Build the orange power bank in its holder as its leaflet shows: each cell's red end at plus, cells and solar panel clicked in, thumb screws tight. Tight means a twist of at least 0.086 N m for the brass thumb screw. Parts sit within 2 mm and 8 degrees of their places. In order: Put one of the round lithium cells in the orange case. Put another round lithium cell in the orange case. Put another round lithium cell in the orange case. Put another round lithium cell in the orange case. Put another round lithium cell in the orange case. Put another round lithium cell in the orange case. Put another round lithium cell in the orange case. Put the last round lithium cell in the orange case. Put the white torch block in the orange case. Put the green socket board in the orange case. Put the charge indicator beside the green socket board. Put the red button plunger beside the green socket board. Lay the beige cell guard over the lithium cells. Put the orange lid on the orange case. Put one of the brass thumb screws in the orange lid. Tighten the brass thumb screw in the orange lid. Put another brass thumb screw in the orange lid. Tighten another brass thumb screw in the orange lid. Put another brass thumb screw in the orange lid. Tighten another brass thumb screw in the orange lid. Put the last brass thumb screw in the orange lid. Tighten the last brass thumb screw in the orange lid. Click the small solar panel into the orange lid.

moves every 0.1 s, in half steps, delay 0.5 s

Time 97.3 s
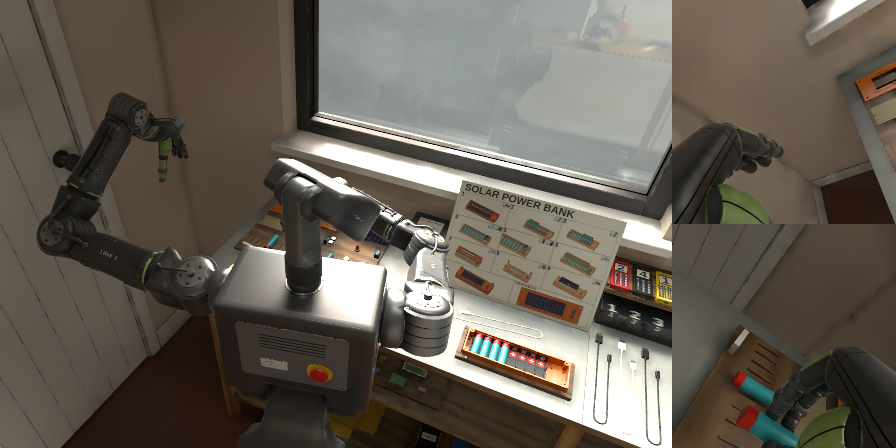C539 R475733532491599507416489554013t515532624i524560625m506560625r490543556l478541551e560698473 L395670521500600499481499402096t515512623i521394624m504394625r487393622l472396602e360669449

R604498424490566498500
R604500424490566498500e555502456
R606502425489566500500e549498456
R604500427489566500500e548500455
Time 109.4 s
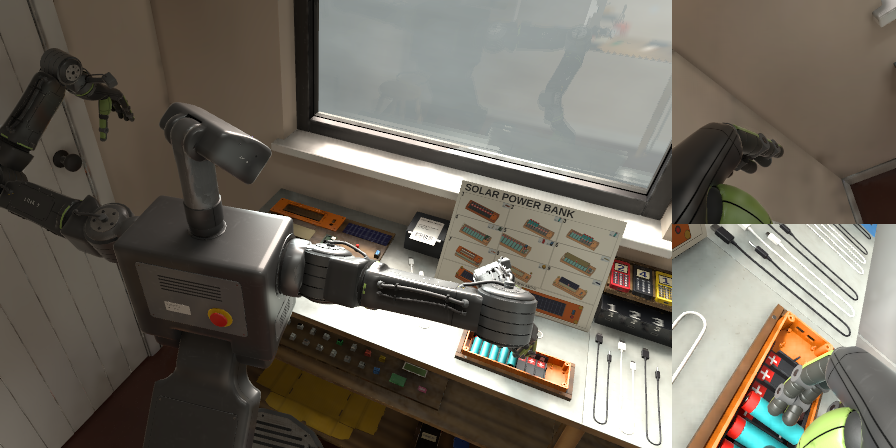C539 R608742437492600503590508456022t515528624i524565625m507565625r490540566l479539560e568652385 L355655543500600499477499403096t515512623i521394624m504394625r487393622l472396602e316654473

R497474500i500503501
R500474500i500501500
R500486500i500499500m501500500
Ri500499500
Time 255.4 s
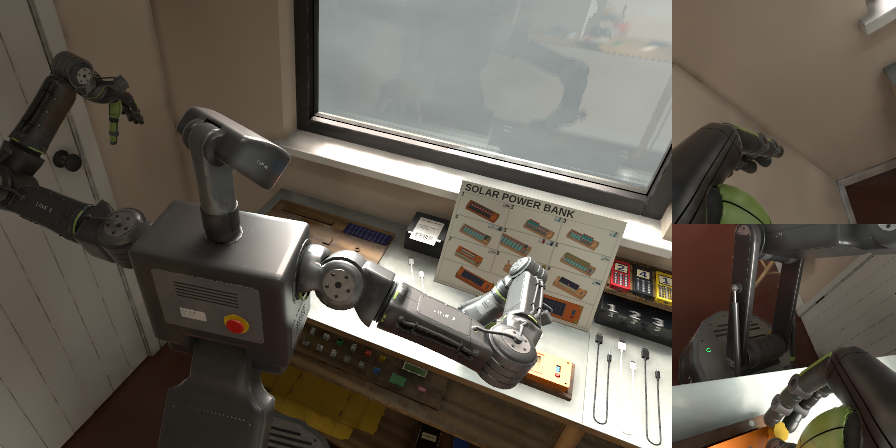C539 R584740440495600503402496481007t512535624i524554625m506559625r490543555l478542551e573686384 L362655540500600499477499403096t515512623i521394624m504394625r487393622l472396602e324655469

R499500496500602500500t504508498m500492497
R497500497500600500500
R497500497500600500500e412540464
R500500497501600499500
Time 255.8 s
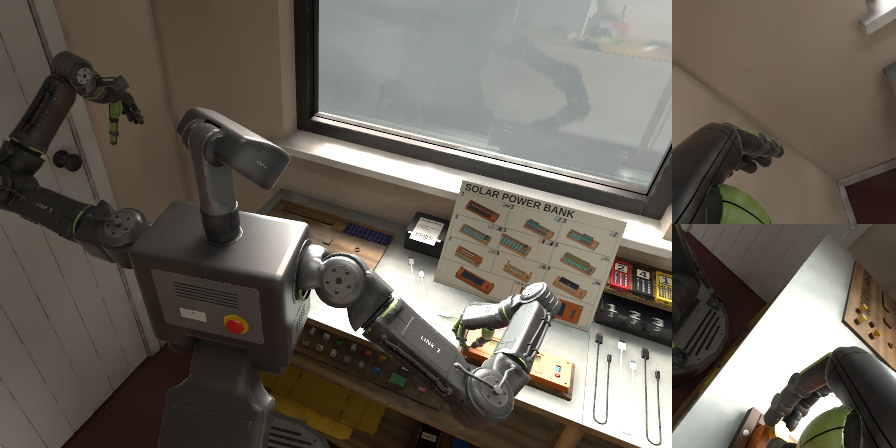C539 R583741440500600505415497552007t512536624i524556625m506561625r490543555l478542551e560696370 L362655540500600499477499403096t515512623i521394624m504394625r487393622l472396602e324655469

R500498500500600497500i498493498
R501498501499598499500e436542502
R503498503500598497500t501506498i498491497m499489496
R504498504500600497500
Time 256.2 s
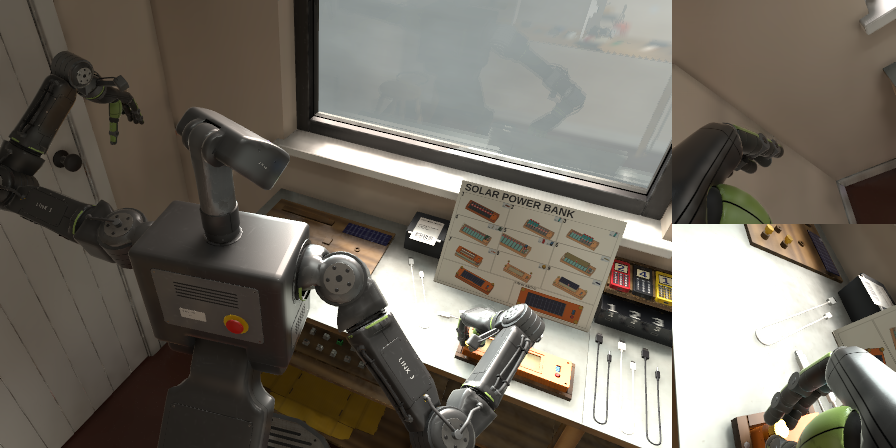C539 R582741440503600504475497597007t513538624i524557626m507562626r490543555l478542551e542706359 L362655540500600499477499403096t515512623i521394624m504394625r487393622l472396602e324655469

R504498504500600500500e467572571
R503498503500598500500m500492496
R503500503499600499500t499508497
R501502504497600500500
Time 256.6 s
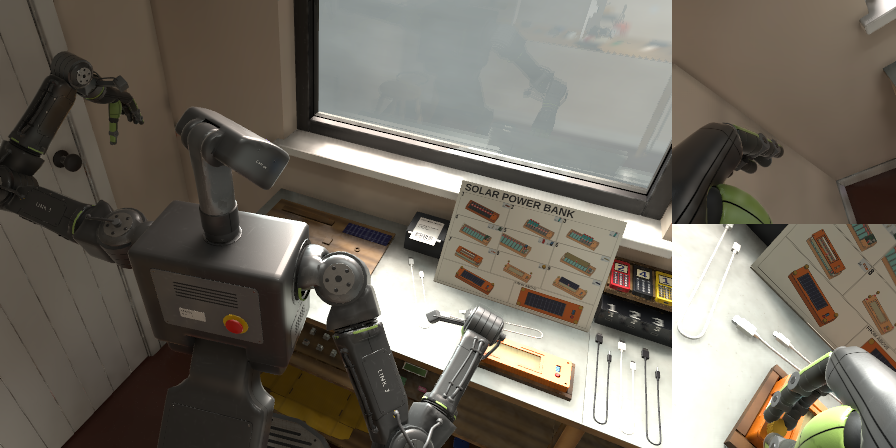C539 R582741441506600500547497588007t516537624i525558626m507560625r490543555l478542551e528715359 L362655539500600499477499403096t515512623i521394624m504394625r487393622l472396602e324655469

R501502504499600501500t499509497i498493498m499494497
R504502504500594500500e501538627
R504502504500582500500e465536653
R503502506500570500500e445524665
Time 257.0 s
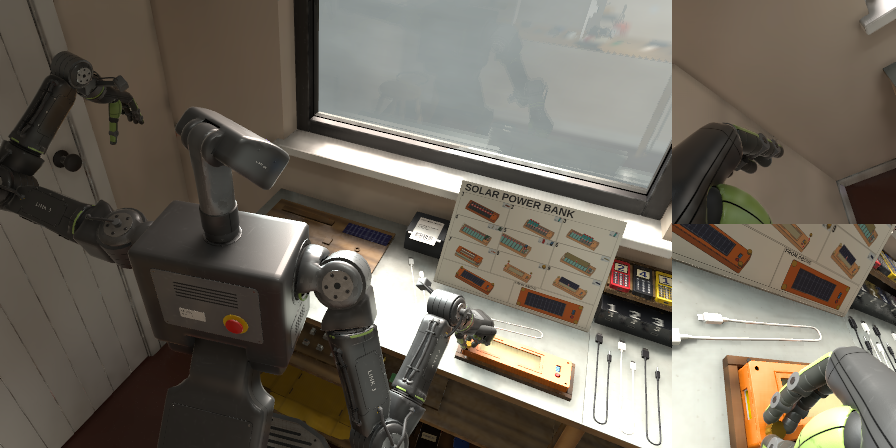C539 R582741441506600496595496532007t516536624i525557626m507558625r490543555l478542551e522730377 L362655540500600499477499403096t515512623i521394624m504394625r487393622l472396602e324655469

R503504506499570501500t501510497i499496498e451502659
R506502503497582500500e467480663
R507502501497580500500e483466640
R504502501497548500500
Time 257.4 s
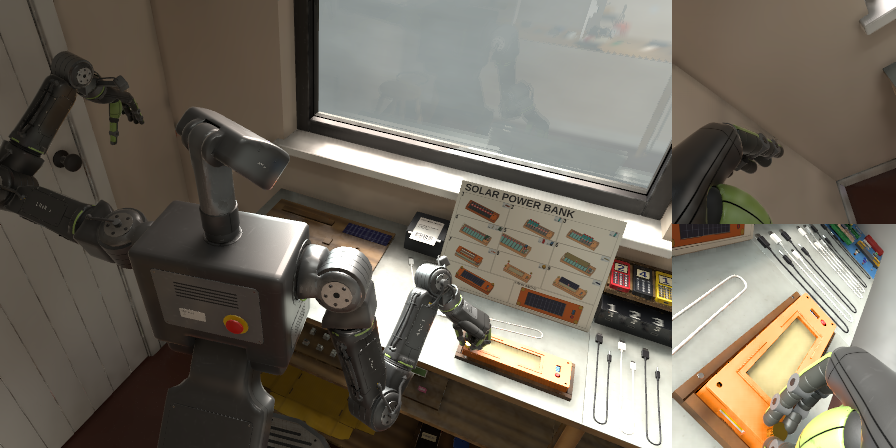C539 R583740442502600495593496463007t514535624i524555626m506558625r490543555l478542551e520739406 L362655539500600499477499403096t515512623i521394624m504394625r487393622l472396602e324655469

hold
hold
Rt503509498m500492497
R501500499t502506498i499497499m500495498
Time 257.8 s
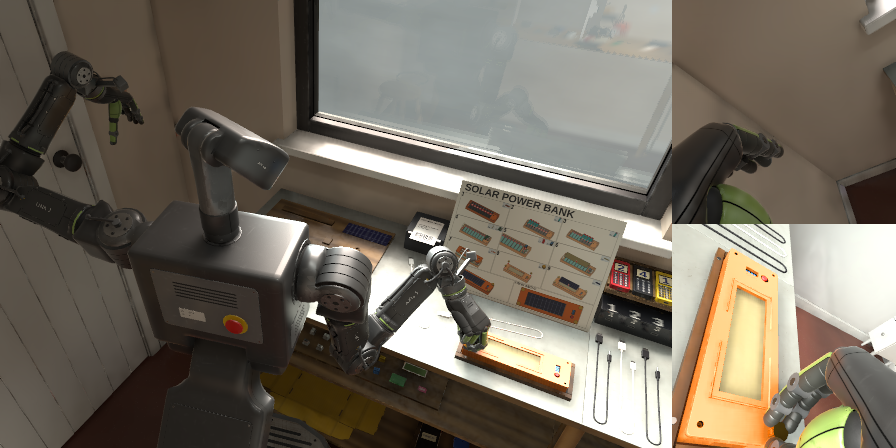C539 R583740443499600495558496418007t513535624i524555625m506559625r490543555l478542551e512736438 L362655540500600499477499403096t515512623i521394624m504394625r487393622l472396602e324655469

R497498497504498496500t500501500i500499500m500499500
R494496497508498494500t499499500i500501500m500502500
Rt499496500i500503500m500504500
R499496496501484499500t499495499i500504499m500504499e501510470
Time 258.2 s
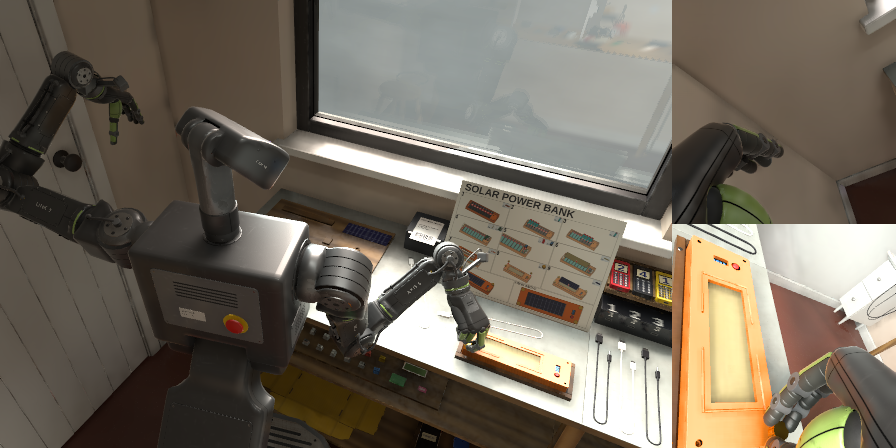C539 R583740443499600494552495415006t513536624i524555625m506559625r490543555l478542551e512735441 L362655539500600499477499403096t515512623i521394624m504394625r487393622l472396602e324655469

R500498497500442500500t500497500e496524424
R500500494500404500500i499501499m500501500
R500500494500388500500m500499500e478522389
R501498496501386499500t501499500i499503500r500499502l500500502
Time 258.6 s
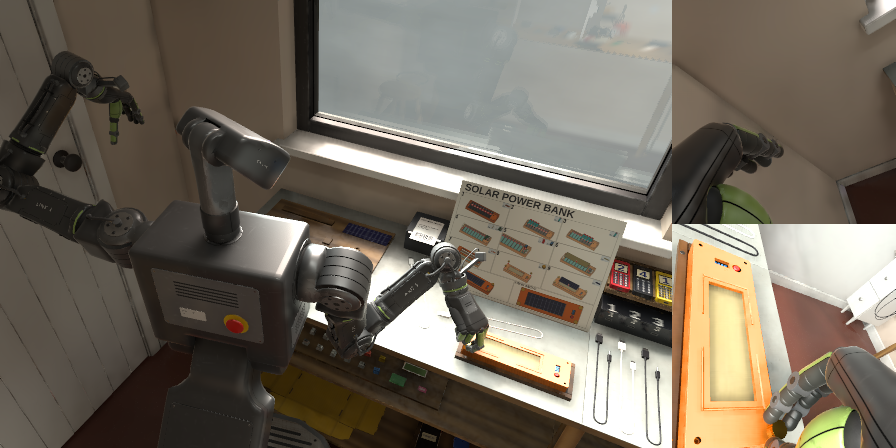C539 R582740443502600498553497415011t513535624i525559626m506562625r490543555l478542551e510735441 L362655540500600499477499403096t515512623i521394624m504394625r487393622l472396602e324655469

R503498497501388499500t501499500
R503498497501392499500l500500502
R503498497501392501500r500499502l501498504
R504498496501390501500t501499500m500501500r500498507
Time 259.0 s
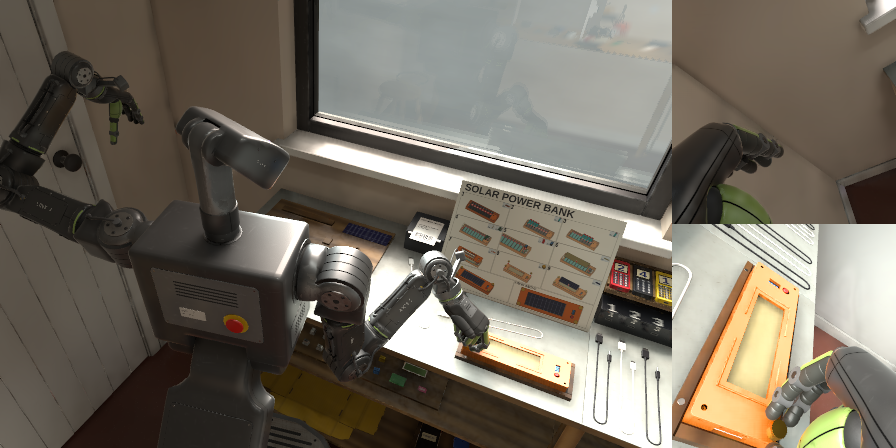C539 R582740442502600498592497460016t513531624i524561625m506565625r490543555l478542551e507740421 L362655540500600499477499403096t515512623i521394624m504394625r487393622l472396602e324655469

R506500497503388500500t501499501l500499503
R506500497503390500500l501498503
R506498497503388500500r500500502l501499503e576456440
R506498500503386500500r500500502
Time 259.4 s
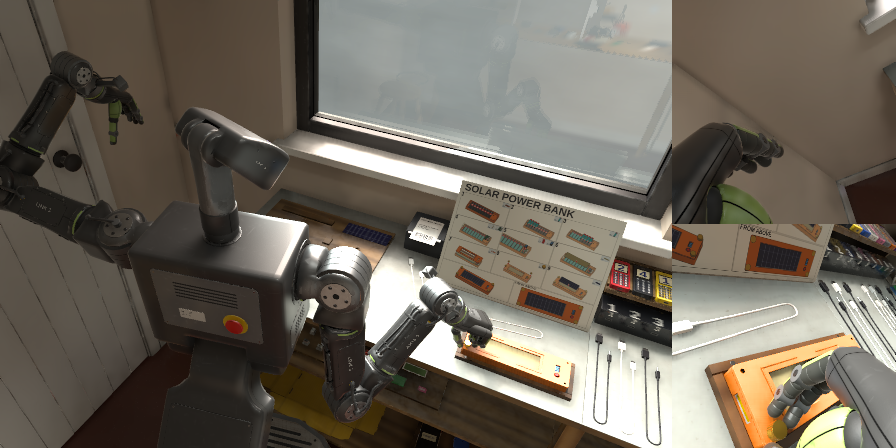C539 R582740442502600500592498540018t514531624i524564625m506564625r490542558l478542553e510739398 L362655539500600499477499403096t515512623i521394624m504394625r487393622l472396602e324655469

R507498501503388500500
R504498501501386501500l500500501e606432475
R504496501501386501500e613408473
R504498501501388501500e617388480
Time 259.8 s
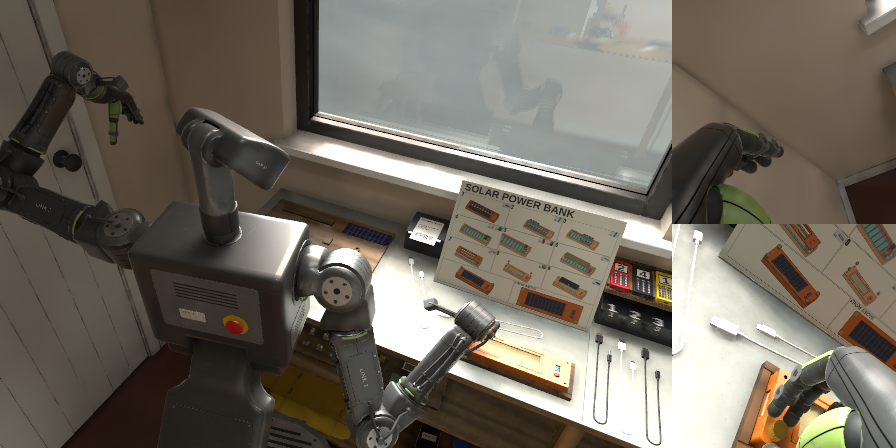C539 R582741441501600501531499595020t515529625i524564625m506565625r490540564l479539558e525731380 L362655539500600499477499403096t515512623i521394624m504394625r487393622l472396602e324655469

R504498501500390500500e615378500
R503498503500388500500e608372524
R501498504501388501500e594382550
R501498504501388501500e578386563
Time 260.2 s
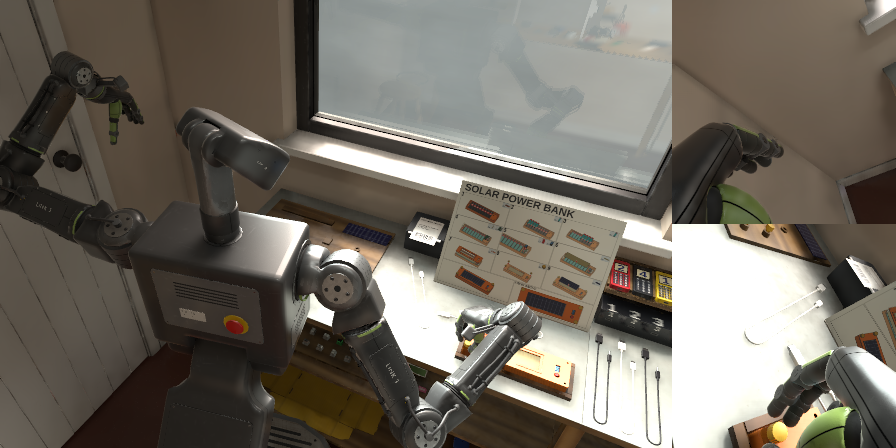C539 R582740441499600501448498585020t515530625i524564625m506565625r490540566l479539559e547715374 L363655539500600499477499403096t515512623i521394624m504394625r487393622l472396602e324655469

R499498504500388500500e564392574
R497498503500388500500
R499496501501390501500
R499496499500396500500e524384585
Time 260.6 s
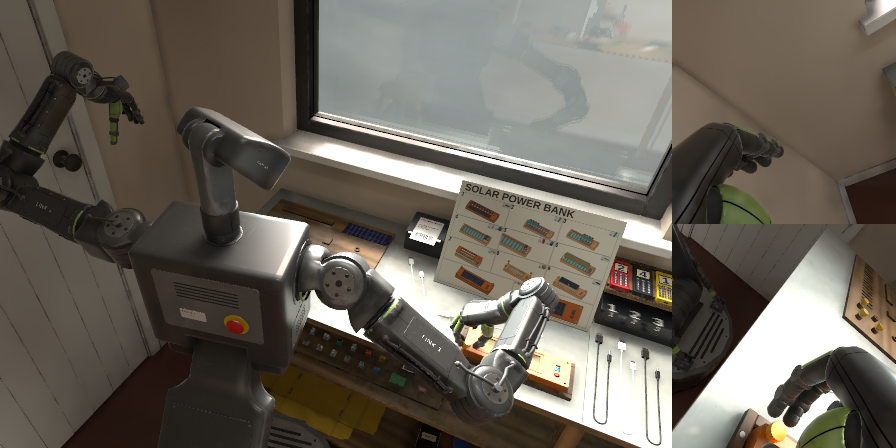C539 R583740441497600499402498518020t515530625i524564625m506565625r490540566l479539560e570689379 L363655539500600499477499403096t515512623i521394624m504394625r487393622l472396602e324654469

R500498497500434500500
R499500499
hold
hold
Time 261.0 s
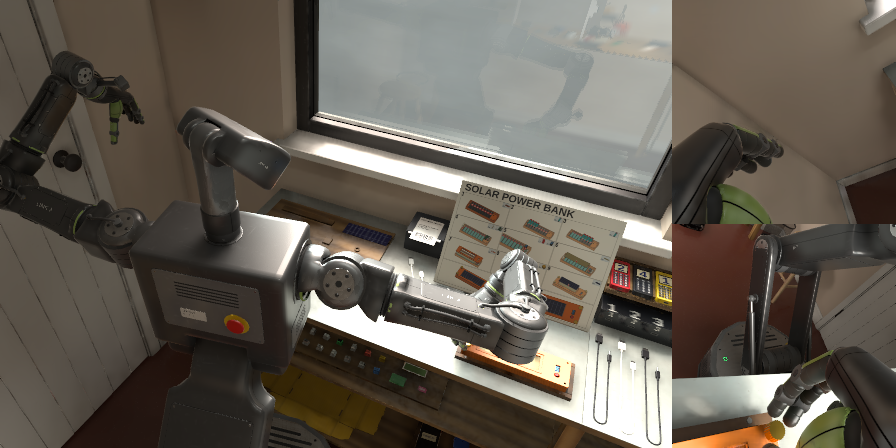C539 R583740442498600497421497438020t515530625i524564625m506565625r490540566l479539560e582663398 L363655539500600499477499403096t515512623i521394624m504394625r487393622l472396602e324655469

hold
hold
R499498501t500506500i500497501m500496501
R499498501500502500500
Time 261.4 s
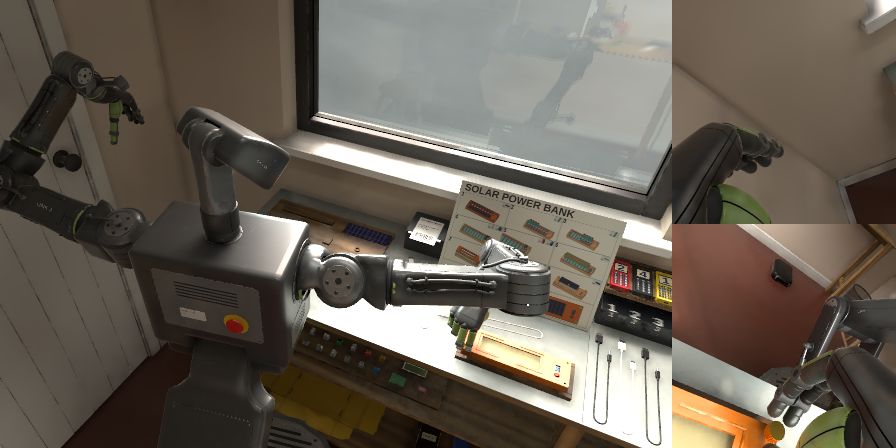C539 R583740441499600496442496418020t515530625i524564625m506565625r490540566l479539560e582656404 L363655540500600499477499403096t515512623i521394624m504394625r487393622l472396602e324655469

R500498500500504500500t500506499i500496500m500495500
Rt500506500i500493500m500494500
R499498499500502500500t500501500m500494500
R499498499500510500500t501502499i500499499m500499499
R500500500500544500500t501507497i499498498m500499498r500500499l500500499
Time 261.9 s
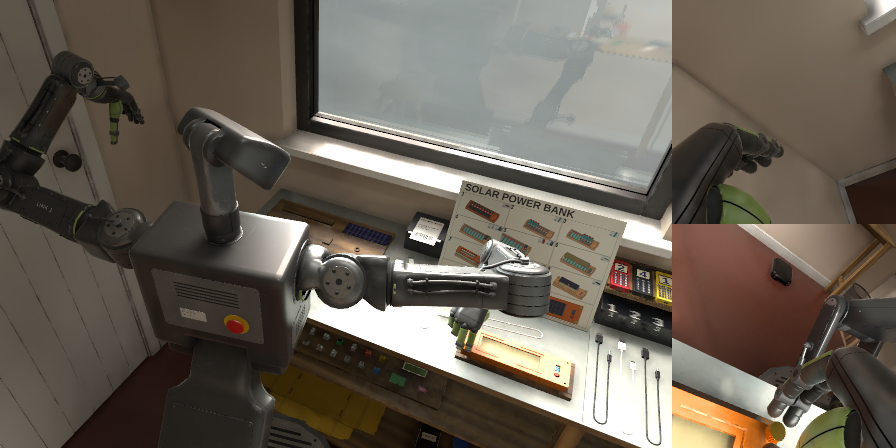C539 R583740442499600496442496419016t515532625i524563626m506563625r490540566l479539560e582656404 L363655540500600499477499403096t515512623i521394624m504394625r487393622l472396602e324655469

R501500501500580500500t502512496i499497498m500498498r500500497l500500497e485590432
R501500499500598500500l501500497e471618415
R500500497500602500500t501511497i498494498m500496498r500500497
R499500496500604500500i498493498r500500497l501501497
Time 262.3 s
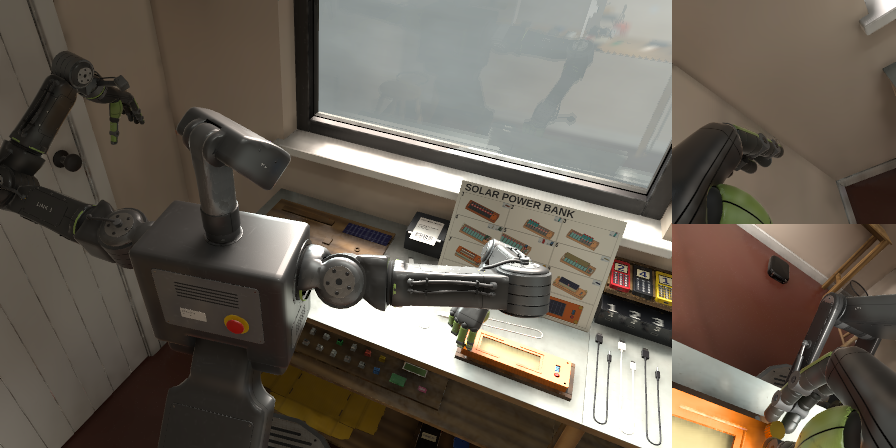C539 R583740442499600496440496420009t515534625i525558627m506558626r490540566l479539560e582657403 L363655540500600499477499403096t515512623i521394624m504394625r487393622l472396602e324655469

R499500496499604499500e445574427
R497498497499604499500m500497499r500500497
R497498497500604500500t503511496r500500497l500500498
R499500499500604500500
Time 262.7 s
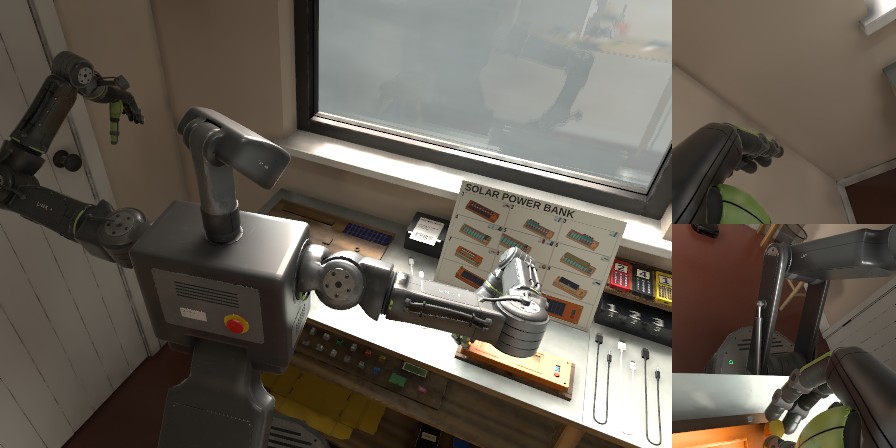C539 R583740442497600498405497468007t515536624i525560626m506558625r490540563l479539557e577678388 L363655539500600499477499403096t515512623i521394624m504394625r487393622l472396602e324654469

R499500499499604499500i499495498r500501497l500501498
R497498497500604497500
R496498499500604497500
R497498500500604500500r499501499l500501499
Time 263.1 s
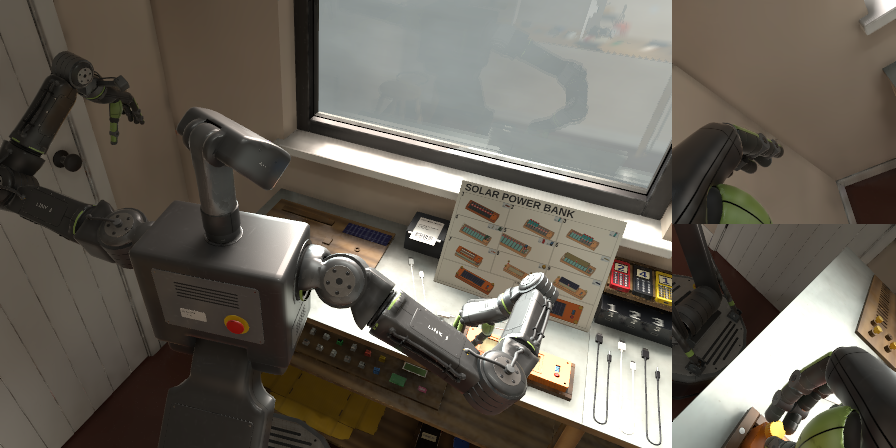C539 R583740442497600500410497543007t514536624i524558625m506557625r490540560l479540554e564693372 L363655539500600499477499403096t515512623i521394624m504394625r487393622l472396602e324655469

R497498500500604500500e422532474
R496498501500604497500
R496500504500602497500i498493498r500502499e438554512
R497498506500604497500
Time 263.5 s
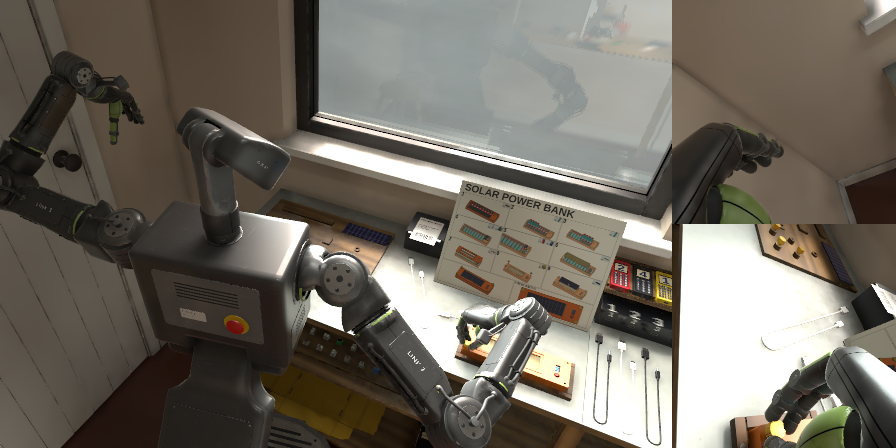C539 R583741441498600501467498594007t514536624i524559625m506558625r490541557l479541552e546702360 L363655539500600499477499403096t515512623i521394624m504394625r487393622l472396602e324655469

R497498506499604499500
R497498506499604499500
R500498506499604499500
R500498506499604499500
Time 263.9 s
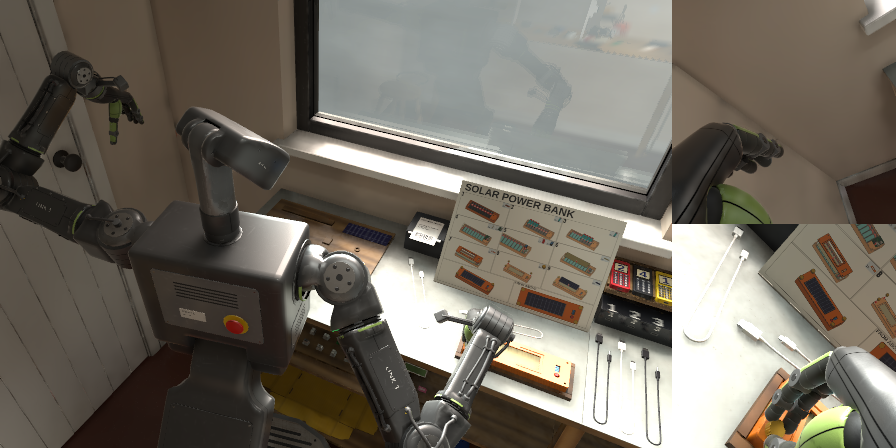C539 R582741441500600501543499590007t514537624i524559625m506558625r490542557l478542551e531711357 L363655539500600499477499403096t515512623i521394624m504394625r487393622l472396602e324655469

R501498504499602499500e511554626
R504498504499584499500e469560655
R501498504497562500500e434552665
R500498503499554501500e437530653
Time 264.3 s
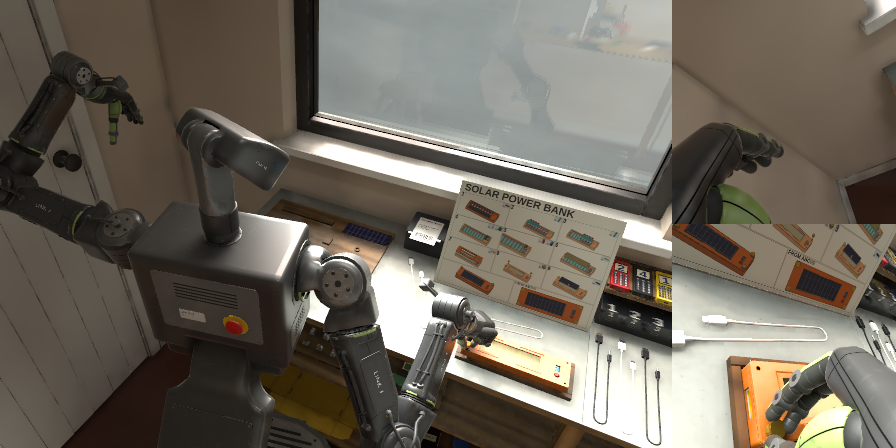C539 R582741441502600501594498533007t514537624i524560626m506558625r490543556l478542551e526726373 L362655539500600499477499403096t515512623i521394624m504394625r487393622l472396602e324655469

R500498503497552500500e453510633
R501498501497568500500e463492643
R501498501497586500500e473472659
R500498503497566500500e487470613
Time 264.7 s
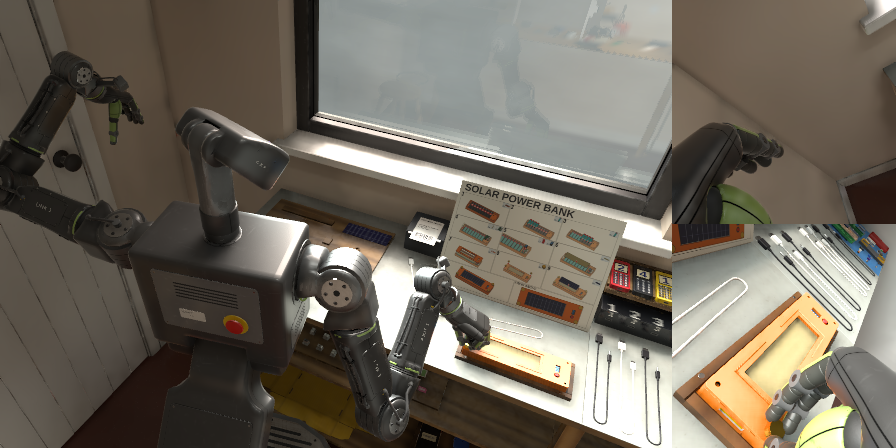C539 R582740442503600500594497466007t515536624i524559626m506558625r490543556l478542551e519739403 L363655539500600499477499403096t515512623i521394624m504394625r487393622l472396602e324655469

hold
Rt502508498
R501498499500500500500
Rt501507498
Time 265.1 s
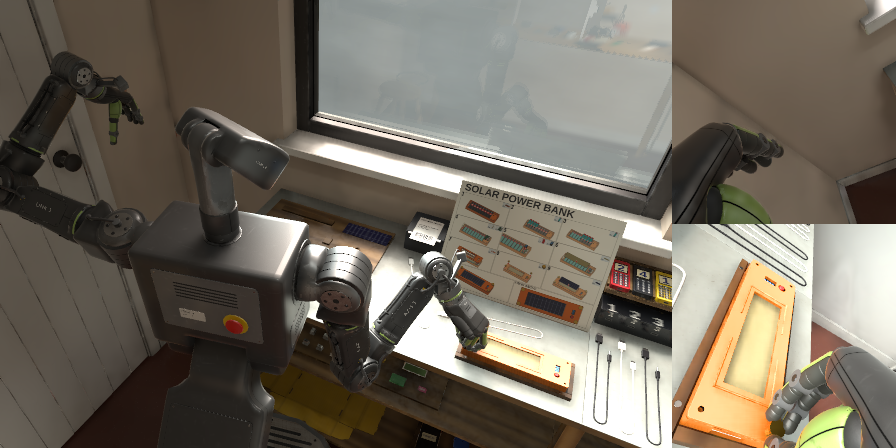C539 R582740442502600499568498427007t515537624i524560626m506558625r490543556l478542551e510737435 L362655539500600499477499403096t515512623i521394624m504394625r487393622l472396602e324655469

Rt500503499i499497499m500498499
R503498500499498501500t500499500i500501500m500501500
R503498500500496500500t500497500i500503500m500503500
R503498497500492500500t500495500i500504500m500505500
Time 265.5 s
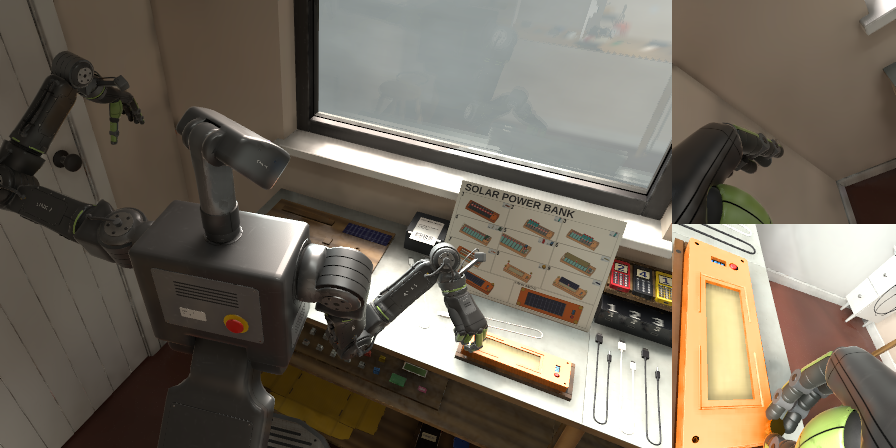C539 R582740443502600498551497414007t515537624i524561626m506558625r490543556l478542551e510735440 L363655540500600499477499403096t515512623i521394624m504394625r487393622l472396602e324655469

R504498496500458500500e499518443
R504498496500416500500e490528401
R503498494500392500500
R500498494501386499500t500499500r500500503l500499501e482516384
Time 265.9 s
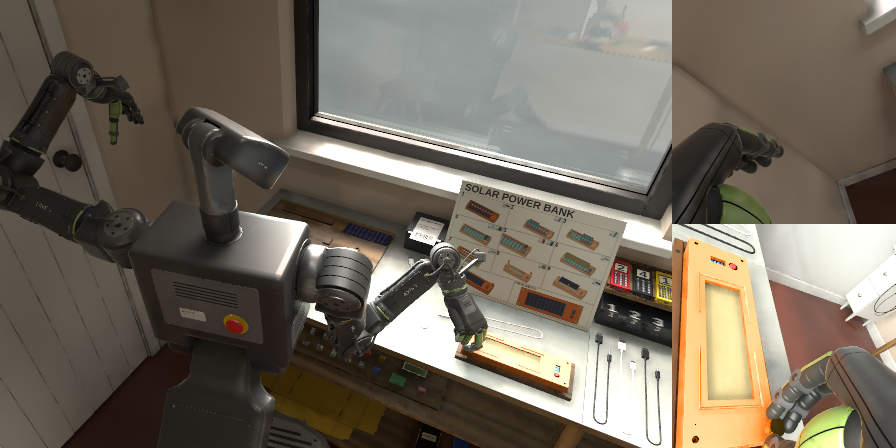C539 R582740443501600498552497414010t515537624i524562626m506560625r490543556l478542551e510735440 L362655540500600499477499403096t515512623i521394624m504394625r487393622l472396602e324655469

R501498496501386499500t500498500i500499499r500498506l501498505
R503498497501390499500r500496505l500498504
R503498497501392499500r500498505l501498504
R504498496501390499500r500501503l501498503
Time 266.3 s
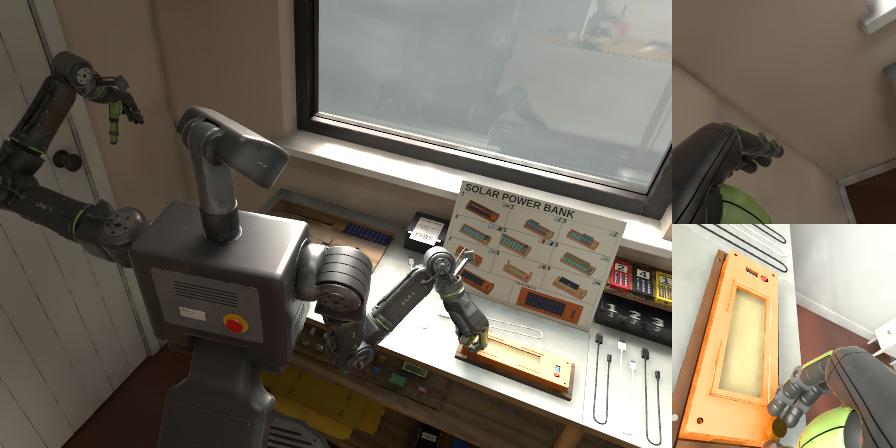C539 R582740443502600498582497443018t515532624i524566626m506564625r490543556l478542551e508740424 L362655540500600499477499403096t515512623i521394624m504394625r487393622l472396602e324655469

R504498496501390499500r500501503
R506498497503388500500r500500502l500500502e563460413
R507498499501388501500
R507498499503386500500r500499501e586454452
